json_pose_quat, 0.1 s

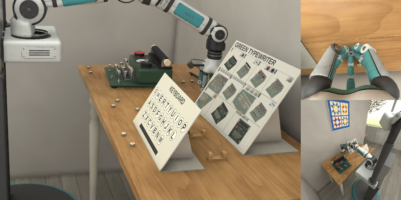R 776 -84 15, 0 0 -100, 85 52 0, 14, tips 0 -14 147, 15 -5 147, 9 13 147, -9 12 147, -14 -4 147. Base. Camera 29 -1715 580, 27 90 -33, 96 -27 7
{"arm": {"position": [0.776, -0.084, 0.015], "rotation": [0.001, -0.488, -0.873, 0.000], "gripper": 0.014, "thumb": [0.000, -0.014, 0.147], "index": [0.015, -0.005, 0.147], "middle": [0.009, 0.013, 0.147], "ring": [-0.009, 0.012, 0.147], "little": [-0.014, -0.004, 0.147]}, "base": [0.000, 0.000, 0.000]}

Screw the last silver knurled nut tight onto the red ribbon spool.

{"arm": {"position": [0.776, -0.083, 0.021], "rotation": [0.002, -0.486, -0.874, 0.001], "gripper": 0.000, "thumb": [0.000, -0.004, 0.141], "index": [0.000, 0.000, 0.138], "middle": [0.000, 0.000, 0.138], "ring": [0.000, 0.001, 0.138], "little": [0.000, 0.000, 0.138]}}
